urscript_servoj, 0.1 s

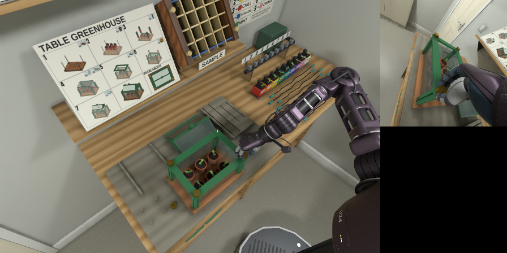R joints 114 72 -120 135 65 -50 44, 416 -184 172, 1 0 -100, 89 47 1, 14, tips 11 25 104, 20 49 105, 5 54 106, -8 36 47, -18 35 42. Torso joints 700. Base. Camera 470 301 926, 20 -57 -80, -94 -35 2
servoj([1.9925, 1.2632, -2.0988, 2.3504, 1.1293, -0.8740, 0.7660])
rq_move(210)
set_thumb([0.011, 0.025, 0.104])
set_index([0.020, 0.049, 0.105])
set_middle([0.005, 0.054, 0.106])
set_ring([-0.008, 0.036, 0.047])
set_little([-0.018, 0.035, 0.042])
set_torso([0.700])
set_base([0.000, 0.000, 0.0000])

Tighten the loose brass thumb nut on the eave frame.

servoj([1.9716, 1.2367, -2.0716, 2.3918, 1.0145, -1.0051, 1.0411])
rq_move(255)
set_thumb([0.020, 0.052, 0.091])
set_index([0.018, 0.039, 0.099])
set_middle([0.004, 0.035, 0.097])
